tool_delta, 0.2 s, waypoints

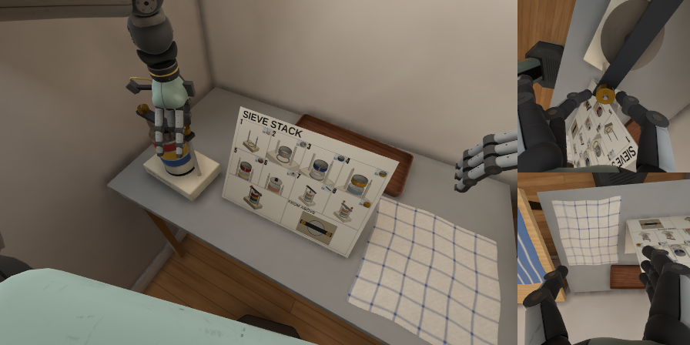R 372 296 194, 0 100 1, -88 0 47, 112, tips 0 -65 145, 23 64 147, 0 64 147, -23 64 147. L -195 430 475, 1 100 -1, 12 0 99, 35, tips 0 27 145, 23 -99 132, 0 -26 146, -23 -98 133. Base. Camera 689, 0 80 61, 100 0 0

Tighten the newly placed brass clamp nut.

R500500500500500500501t500500500i500500500m500500500r500500500 L499499500500501442501t500500500i500496497m500500500r500498498 B500500500
